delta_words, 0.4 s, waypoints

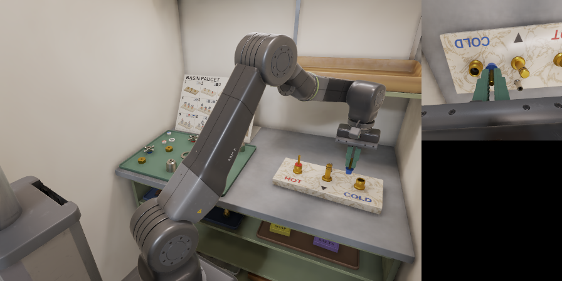R 420 483 709, -1 100 0, -86 -1 51, 7. Camera 609, -3 47 88, 100 6 0

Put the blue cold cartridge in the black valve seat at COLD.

R right 46 down 16 near 4 tipaway 0 close 7
